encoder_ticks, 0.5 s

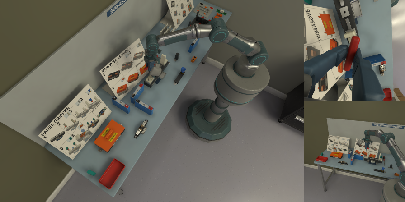R joints -54 54 54 -1 72 -19, 461 584 258, 1 0 -100, -96 29 -1, 17. Torso joints 306. Base. Camera -131 1174 1334, 32 -35 -88, -66 -75 6
1436,2665,2660,2041,2863,1828,17,306,0,0,2048

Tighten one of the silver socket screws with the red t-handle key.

1435,2678,2638,2041,2873,2217,0,306,0,0,2048
